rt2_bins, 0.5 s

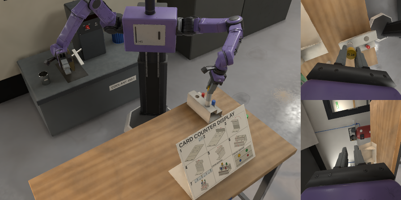R 554 -391 1220, 86 50 1, 1 -1 -100, 22. L 524 360 1096, 3 -24 -97, -99 -15 0, 27. Base. Camera 1693 151 2127, -72 -7 -69, -8 100 -2

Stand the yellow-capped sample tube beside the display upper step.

0 128 128 128 128 128 128 195 128 128 120 128 128 128 254 128 128 128
